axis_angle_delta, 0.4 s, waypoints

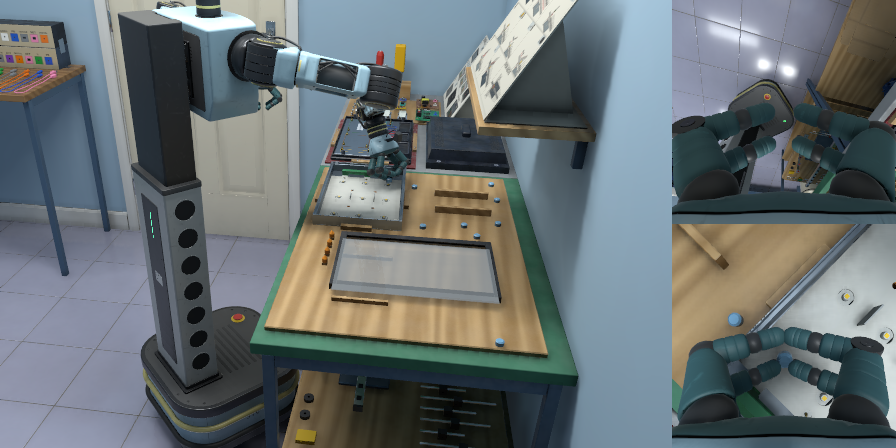R 455 -283 42, 1 -52 -86, -100 -1 0, 0, tips 19 -6 109, 19 7 109, -19 12 109, -19 -11 109. L 372 290 113, 0 0 -100, 86 -51 0, 15, tips 19 16 109, 19 -15 109, -19 -15 109, -19 16 109. Base. Camera -683 -1479 777, 54 70 -47, 79 -61 2

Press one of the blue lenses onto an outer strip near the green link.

right position: 0.0 0.0 -0.8; gripper: 0.0; thumb: 0.0 0.2 -0.1; index: 0.0 -0.1 -0.1; middle: 0.0 -0.3 -0.2; ring: 0.0 0.3 -0.2
left position: 0.0 0.0 0.0; rotation: 0.97 -0.23 0.01 0.1; gripper: 1.5; thumb: 0.0 0.0 0.0; index: 0.0 0.0 0.0; middle: 0.0 0.0 0.0; ring: 0.0 0.0 0.0
base: 0.0 0.0 0.0
